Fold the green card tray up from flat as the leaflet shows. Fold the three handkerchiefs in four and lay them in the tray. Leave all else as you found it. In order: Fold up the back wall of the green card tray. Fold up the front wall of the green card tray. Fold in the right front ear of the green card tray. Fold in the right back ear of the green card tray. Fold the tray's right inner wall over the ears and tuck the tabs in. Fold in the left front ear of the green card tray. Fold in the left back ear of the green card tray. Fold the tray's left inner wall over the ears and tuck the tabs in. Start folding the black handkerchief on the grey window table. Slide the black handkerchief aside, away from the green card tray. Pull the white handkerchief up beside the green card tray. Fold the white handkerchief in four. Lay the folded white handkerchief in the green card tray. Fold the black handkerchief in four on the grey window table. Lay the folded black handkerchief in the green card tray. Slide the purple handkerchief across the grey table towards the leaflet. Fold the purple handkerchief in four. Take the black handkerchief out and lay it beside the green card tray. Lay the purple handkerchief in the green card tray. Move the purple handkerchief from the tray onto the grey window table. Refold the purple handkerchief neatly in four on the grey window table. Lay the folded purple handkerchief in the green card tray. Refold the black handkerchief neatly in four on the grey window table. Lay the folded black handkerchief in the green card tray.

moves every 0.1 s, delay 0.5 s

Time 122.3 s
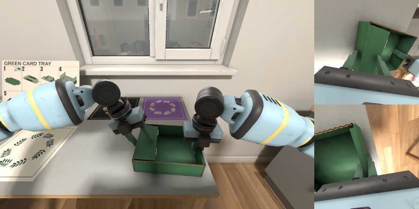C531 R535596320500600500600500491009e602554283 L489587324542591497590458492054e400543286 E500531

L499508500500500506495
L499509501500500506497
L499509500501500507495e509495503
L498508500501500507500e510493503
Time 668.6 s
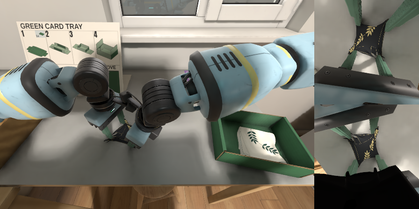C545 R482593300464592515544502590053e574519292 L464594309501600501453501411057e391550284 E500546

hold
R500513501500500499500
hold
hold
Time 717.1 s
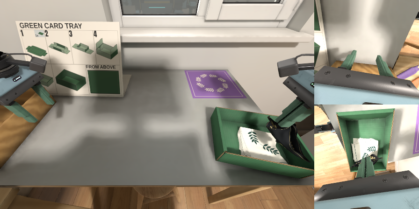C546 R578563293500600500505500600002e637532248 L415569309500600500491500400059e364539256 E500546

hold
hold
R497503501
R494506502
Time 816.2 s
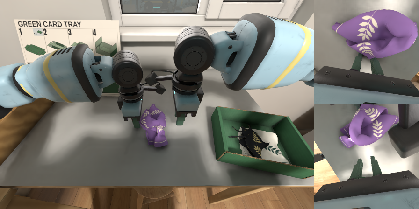C546 R517578308500600500500500600025e591526289 L483593314500600498500498400022e409539292 E500546

L500502500
L500503500
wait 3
L500504500500500500496
hold
L500503499
hold
L500503499499500500497
hold
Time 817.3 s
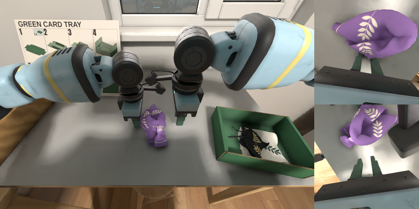C546 R517578308500600500500500600025e591526289 L483593314500600498500498400024e409539292 E500546

hold
L500504498
L500504498498500500497
hold
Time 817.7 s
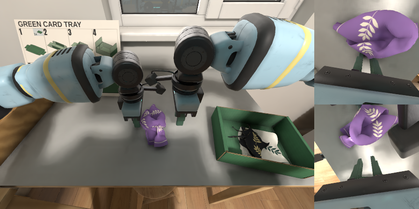C546 R517578308500600500500500600025e591526289 L483593315500600499500499400018e409539292 E500546

hold
hold
L500503498499500500496
hold
L500504497
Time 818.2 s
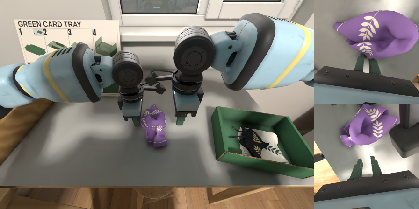C546 R517578308500600500500500600025e591526289 L483593315500600499500499400015e409539292 E500546

hold
L500504497498500500497
L500504497498500500505
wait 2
L500504497498500500504
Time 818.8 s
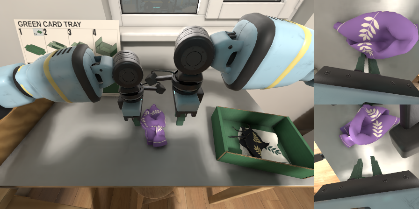C546 R517578308500600500500500600025e591526289 L483593315500600500500500400012e409539292 E500546

hold
hold
hold
L500504497499500500490
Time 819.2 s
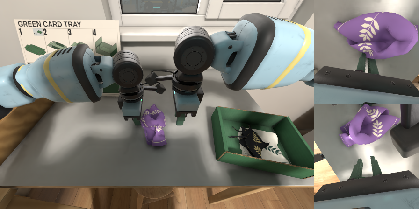C546 R517578307500600500500500600025e591526289 L483593315500600499500499400008e409539292 E500546

hold
hold
hold
hold
hold
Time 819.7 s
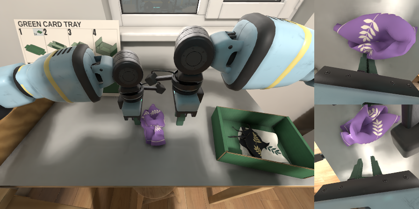C546 R517578307500600500500500600025e591526289 L483593315500600499500499400002e409539292 E500546

L500503497
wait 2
L499500496
L499497496
L499492498
L499488499500501500500
L499486498
L499486498
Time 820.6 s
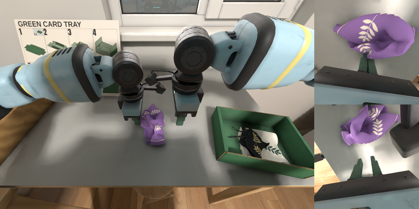C546 R517578307500600500500500600025e591526289 L483593315500600499500499400002e409539292 E500546

L499489499
L500492500
L500496500
hold
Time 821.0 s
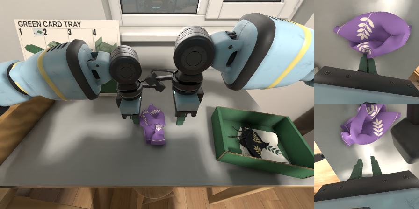C546 R517578307500600500500500600025e591526289 L482590314500600498500498400002e408538291 E500546

hold
hold
hold
L500494499
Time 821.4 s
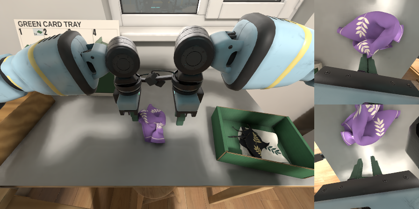C546 R517578308500600500500500600025e591526289 L482585313500600499499499400002e408536291 E500546

L501487499
L501480499
L502475499e502486499
L502472499e504483499
L502472498e504484499
L502473498e504486499
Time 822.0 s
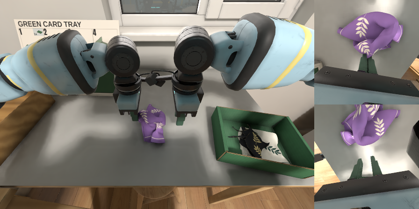C546 R517578307500600500500500600025e591526289 L482584313500600498499498400002e408535291 E500546

L502473499e505486499
L502472499e505484498
L502472499e504479496
L501473500e504475494
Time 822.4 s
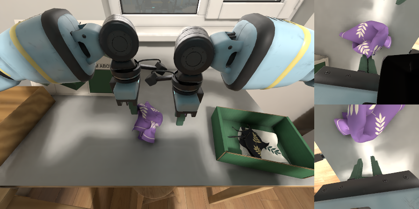C546 R517578308500600500500500600025e591527289 L483574313500600499499499400002e409530291 E500546

L501472500e504477494
L501472500
L501472500
L501473500
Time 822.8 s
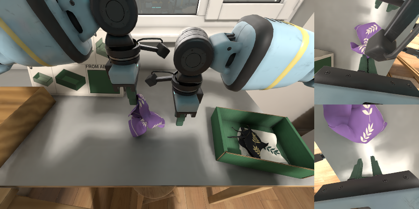C546 R517579308500600500500500600025e591527289 L483562313500600499499499400002e411524291 E500546

L501472500
L501472500
L501473500e507486495
L501479500e506487495
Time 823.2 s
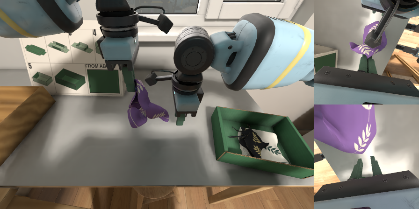C546 R517578308500600500500500600025e591526289 L484550312500600499499499400002e413514288 E500546

L501485499
L501492500
hold
hold
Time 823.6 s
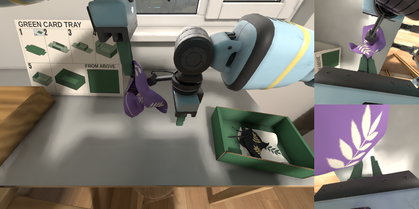C546 R517578308501600500500500600025e591526289 L484539312500600498499498400002e416509287 E500546

hold
hold
hold
hold
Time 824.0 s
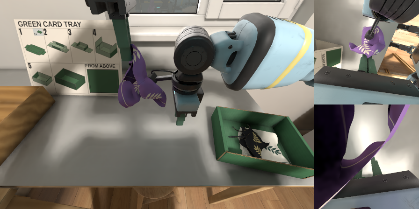C546 R517578307500600500500500600025e591526289 L485530312500600499499499400002e419504285 E500546

hold
hold
R499500501500500502500 L498501500
R498499502500500505503 L496501500
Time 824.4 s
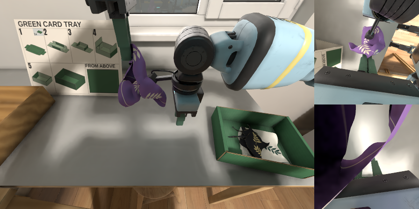C546 R517578307500600500500500600025e591526289 L485530312500600498499498400002e419504285 E500546

R497499503500500507500 L494502500
R497499505500500509500 L493502500
R496499505500500510500 L492502500
R496499505500500510500 L491502500
R495499505500500510500 L491503500
R496499505500500510500 L492503500
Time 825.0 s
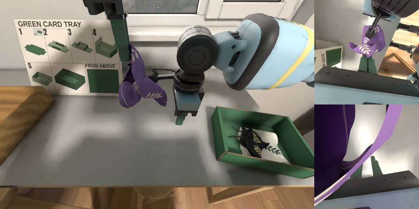C546 R517578308497600500500500600026e593527288 L484531312500600498499498400002e418505285 E500546

R496499505500500510500 L492502500
R496498505500500510500 L492502500
R496498505500500510500 L492503500
R496498505500500510503e510506495 L492503500
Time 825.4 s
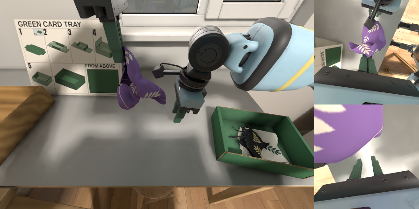C546 R515577310483599500500500600028e597531287 L480532312500600498499498400002e414506285 E500546

R496498505500500510500 L492502500
R496498505500500509500 L492502499
R497499504500500508500 L493502500
R498499503500500506500 L495501500
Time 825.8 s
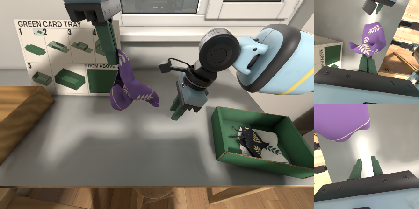C546 R513577312469595500500500600028e602535285 L477533312500600499499499400002e411507285 E500546

hold
R500500500
L500500500
hold
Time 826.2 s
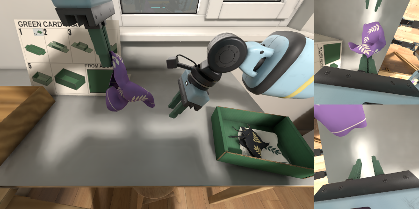C546 R511576315454589500500500600031e606538283 L473534312500600499499499400002e408508284 E500546

hold
hold
hold
hold
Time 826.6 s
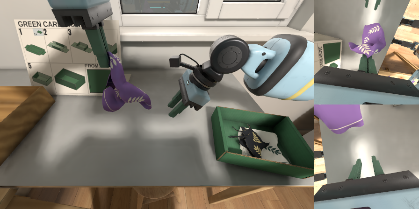C546 R511575315450587500500500600031e607540283 L472534312500600499499499400002e407509284 E500546

hold
hold
L500505500
L500511500
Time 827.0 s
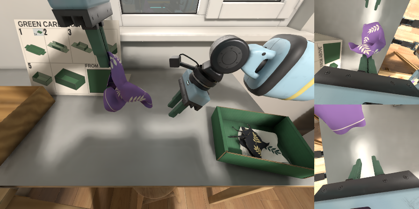C546 R511575315450587500500500600031e607540283 L472534312500600499499499400002e407509284 E500546

L500517500e494506500
L500521500e494508501
L500523500e494511502
L500522501e494512502
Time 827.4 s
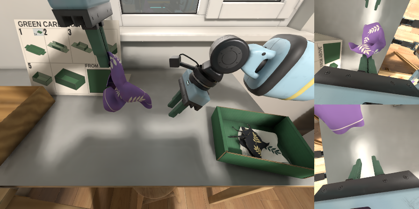C546 R511575315451587500500500600031e607540283 L472534312500600499499499400002e407509284 E500546

L500518500e496507501
L500513500e497506501
L500506500e499504501
L500502500e500500500
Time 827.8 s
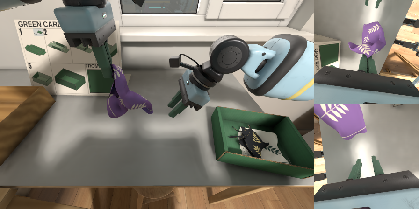C546 R511576315450587500500500600031e607540283 L472542312500600499499499400002e405512284 E500546

Le500500500
hold
hold
hold
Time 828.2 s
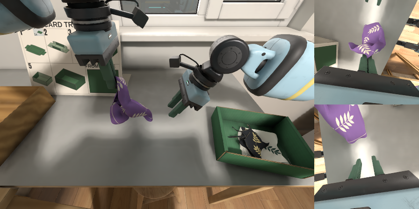C546 R511576315450587500500500600031e607540283 L472549312500600499499499400002e403515285 E500546

hold
hold
L500500499500498500500
L501500499500495500500
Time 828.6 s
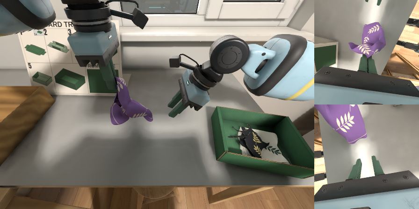C546 R511576315451587500500500600031e607540283 L472549312500600499499499400002e403516285 E500546

L501500498500492500500
L501501496500490500500
L501501496500490500500
L502500496500489500500
L502500496500489500500
L501500496499489500500
L501500496499489500500
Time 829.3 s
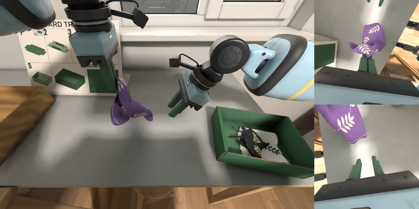C546 R511575315451587500500500600031e607540283 L472549312500600499506499400002e403515285 E500546

L501500497500489500500e498495497
L501501497500490500500
L501500496500490500500
L502500496500489500500
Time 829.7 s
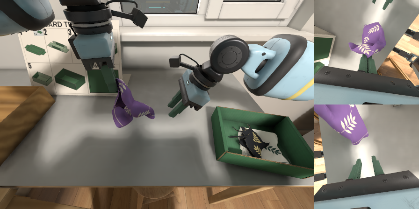C546 R511575315451587500500500600031e607540283 L473549310500600499522499403002e403515284 E500546

L502500496500489500500
L501501496500489500500
L501501496500489500500
L501500496500489499500
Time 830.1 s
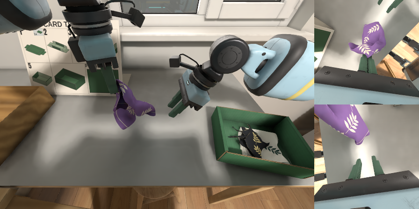C546 R511575315451587500500500600031e607540283 L473549309500600498536498407002e402513284 E500546

L502500497500490499500
L501500498500492500500
L501500498500494501500
hold
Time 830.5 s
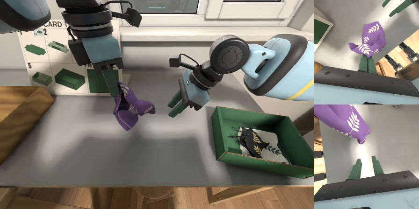C546 R511575315450587500500500600031e607540283 L474550307500600499552499415002e402512283 E500546

L500500499500499500500
hold
hold
hold
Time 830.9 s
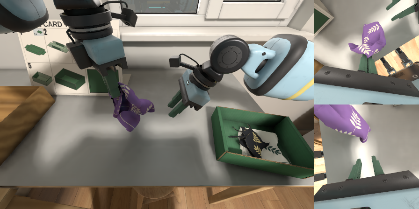C546 R511575315451587500500500600031e607540283 L474550305501600499564498423002e402512283 E500546

hold
R499500500
R498500500500500502500
R496499500500500505500
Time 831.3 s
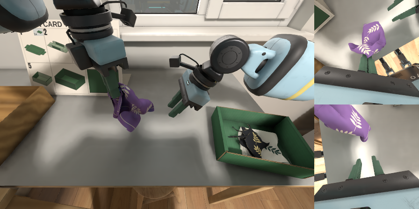C546 R511575315451587500500500600031e607540283 L475550305501600499566499425002e402512283 E500546

R494498500500500507500
R492498501500500508500
R492498501500500509500
R492498500500500510503
R492498500500500510500
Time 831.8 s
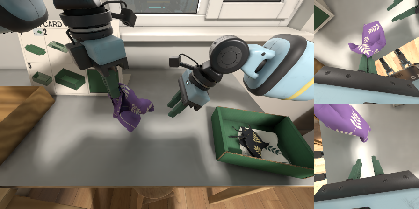C546 R510575315450586500500500600031e607540283 L475550305501600499566499425002e402512283 E500546

R492498500500500510500
R491498500500500510500
R490499500500500509500
R490501500500500506500
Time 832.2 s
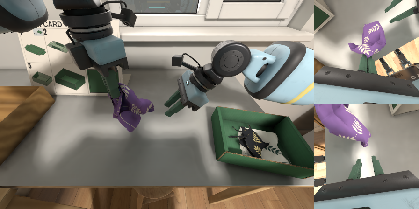C546 R507575315440580500500500600031e608544281 L475550305501600499566499425002e402512283 E500546

R489502500500500504500e496503502
R487504500e494501504
R487505500500500501500e492502505
R490505500
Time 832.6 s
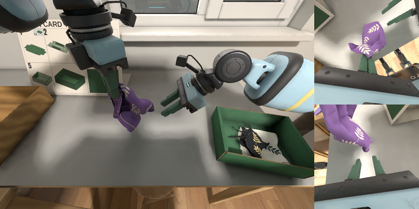C546 R504573315428570500500500600034e610550280 L475550305501600499566499425002e402512283 E500546

R493503500
R496502500
hold
hold
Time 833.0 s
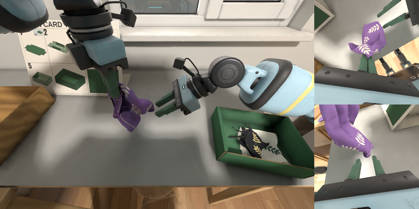C546 R499574315424565500500500600034e608552281 L475550305501600499566499425002e402512283 E500546

hold
R499500501500500500494
R498500501500500500488
hold
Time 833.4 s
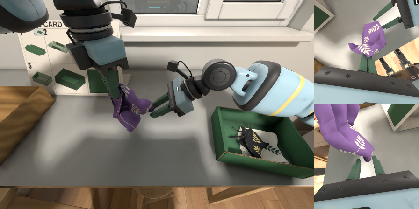C546 R496576315424564500500500600034e606553282 L475550305501600499566499425002e402512283 E500546

hold
R500500500500500500492
hold
hold
hold
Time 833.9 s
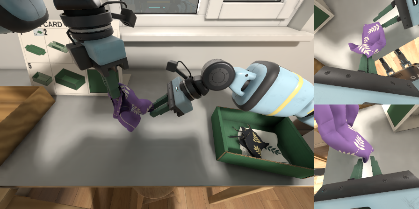C546 R495576316424565500500500600022e605553283 L475550305501600499566499425002e402512283 E500546

R500500500500500500496
hold
hold
hold
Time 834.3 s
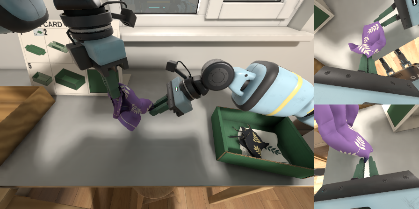C546 R495576316424565500500500600014e605553283 L475550305501600499566499425002e402512283 E500546

R500500500500500500497
hold
hold
hold
R500500500500500500495
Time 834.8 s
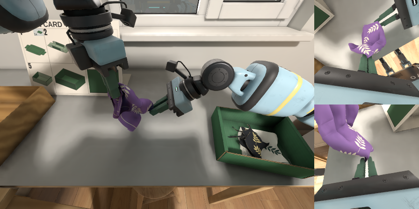C546 R495576316424565500500500600009e605553283 L475550305501600499566499425002e402512283 E500546

hold
hold
hold
hold
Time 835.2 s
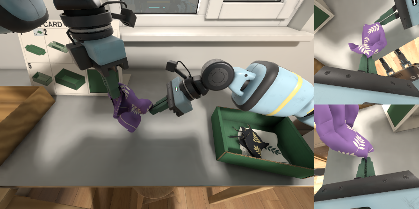C546 R495576316424565500500500600003e605553283 L475550305501600499566499425002e402512283 E500546

hold
R502499500500500499500 L499500502500502500500
R504497500500500498500 L498500503500504500500
R506496500500500497500 L497500504500507500500
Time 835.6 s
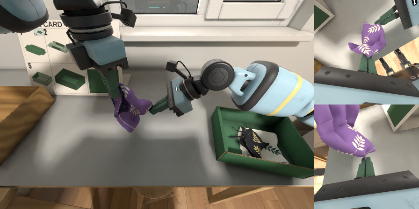C546 R495576316424565500500500600002e605553283 L475550305501600499566499425002e402512283 E500546

R507495499500500496500 L497500505500509500500e498500499
R507495499500500495500 L497499506500510500500
R507495500500500495500 L497499506500510500500
R507495500500500495500 L497499505500510500500
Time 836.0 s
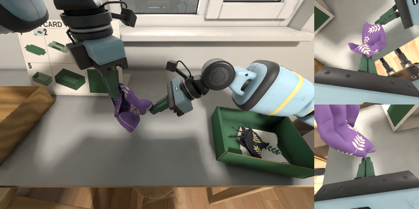C546 R495576316424565500500500600002e605553283 L474550305501600499565499424002e402512283 E500546

R508495500500500495500 L496499505500510500500
R508495499500500496500 L496499506500510500500
R508495499500500496500 L496500506500510500500
R506496500500500496500 L498500505500508500500
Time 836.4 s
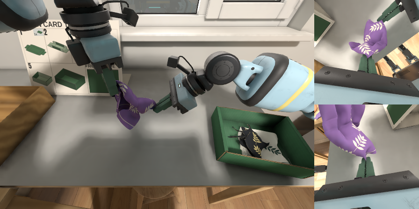C546 R498574315428570500500500600002e606549283 L473550308501600499554498416002e401512283 E500546

R504497500500500497500 L498500503500506500500
hold
hold
hold
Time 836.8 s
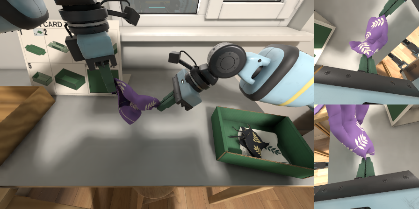C546 R502572315433574500500500600002e607546283 L471549310501600498540498409002e401514283 E500546

hold
hold
R502498499500500498500 L500500500500501500500
R505495499500500497500 L500500501500503500500
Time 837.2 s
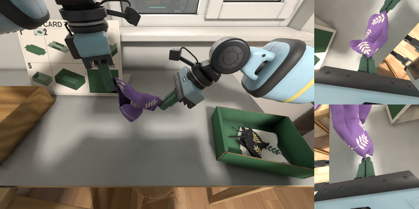C546 R503570315436577500500500600002e607544283 L471549311501600498534498406002e401515284 E500546

R507492499500500495500 L500501501500505500500
R509490499500500493500 L500501501500505500500
R510488499500500493500e499482500 L500502500500505500500
R510488499500500493500 L500502500500506500500
R510489499500500493500 L500502501500506500500
R510489499500500492500 L500501501500506500500
R510489498500500492500 L500501501500506500500e499498499
